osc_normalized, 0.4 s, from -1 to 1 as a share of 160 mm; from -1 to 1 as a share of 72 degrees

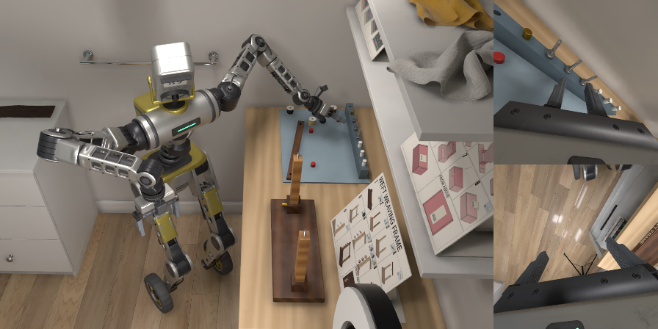R 376 -275 288, 0 0 -100, 0 100 0, 110. L 224 702 123, 62 61 -49, 78 -39 48, 36. Base. Camera 1310 -662 1437, -58 45 -68, 61 79 0

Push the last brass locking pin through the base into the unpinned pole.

[0.000, 0.000, 0.000, 0.000, 0.000, 0.000, -1.00, -0.211, 0.453, 0.068, 0.146, 0.180, -0.205, 0.35, 0.000, 0.000, 0.000]
